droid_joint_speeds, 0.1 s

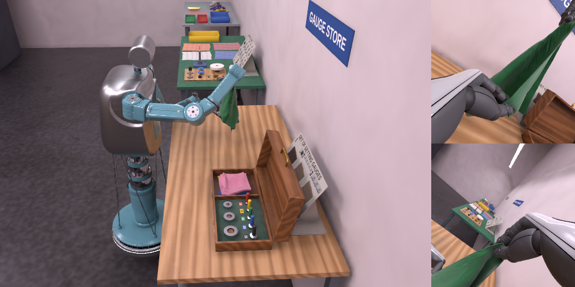R joints 91 18 -43 65 107 -76 -38, 558 -13 414, 5 49 -87, 8 86 50, 0, tips 15 43 125, 23 52 126, 5 48 125. L joints 15 12 -28 122 16 -39 87, 496 -2 203, 30 -94 -14, -95 -30 0, 0, tips 15 -41 125, 24 -49 125, 7 -49 125. Torso joints 328. Base. Camera 368 -1783 1143, 5 84 -53, 100 -5 0

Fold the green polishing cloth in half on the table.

[-0.08, 0.18, -0.02, 0.30, -0.12, 0.17, 0.35, 1.00, 0.000, 0.000, 0.000, 0.000, 0.000, 0.000, 0.000, 0.000, 0.000, 0.04, 0.02, 0.04, 0.15, -0.14, -0.32, -0.03, 1.00, 0.000, 0.000, 0.000, 0.000, 0.000, 0.000, 0.000, 0.000, 0.000, 0.000, 0.000, 0.000, 0.00]
